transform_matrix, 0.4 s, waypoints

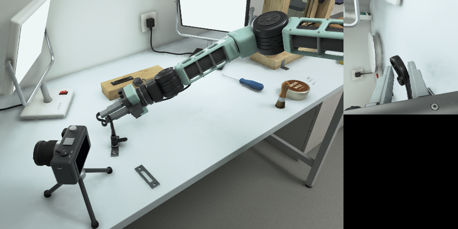R 806 401 57, 33 85 -40, 13 -46 -88, 24. Camera 113 663 598, 64 -48 -60, -60 -80 -1
matrix: 0.933 0.134 0.333 0.806 -0.238 -0.462 0.854 0.401 0.268 -0.877 -0.399 0.057; gripper: 0.024

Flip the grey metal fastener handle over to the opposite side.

matrix: 0.939 -0.106 0.328 0.810 -0.343 -0.385 0.857 0.398 0.036 -0.917 -0.397 0.035
